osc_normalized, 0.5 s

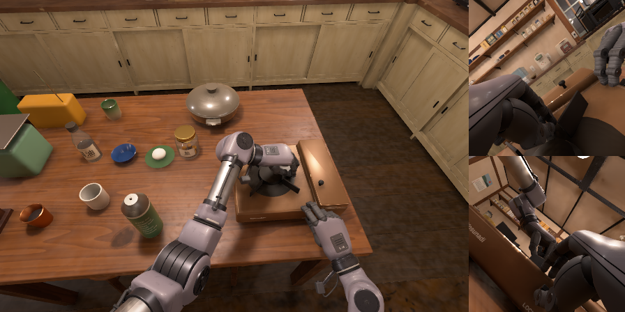R 558 -121 779, 76 39 -52, 37 39 84, 26, tips 16 28 123, 23 70 124, 5 69 124, -11 40 60, -27 38 55. L 673 -54 804, 16 -48 -86, -27 82 -50, 0, tips 15 -45 122, 21 -54 126, 5 -49 125, -12 -42 59, -27 -39 54. Base. Head 14 52. Camera 234 19 1406, 60 15 -78, 25 -97 0

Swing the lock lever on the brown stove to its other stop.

[-0.003, -0.001, 0.016, 0.000, 0.000, 0.000, 0.77, -0.001, 0.010, -0.008, 0.000, 0.000, 0.000, 0.000, 0.000, 0.000, -0.001, 0.008, -0.017, 0.000, 0.006, -0.017, 0.000, 0.000, 0.000, 0.000, 0.000, 0.000, 1.00, 0.000, 0.003, -0.005, 0.000, -0.004, 0.000, 0.000, 0.002, 0.006, 0.000, -0.004, -0.015, 0.000, 0.001, -0.006, 0.000, 0.000, 0.000, 0.000, 0.000]
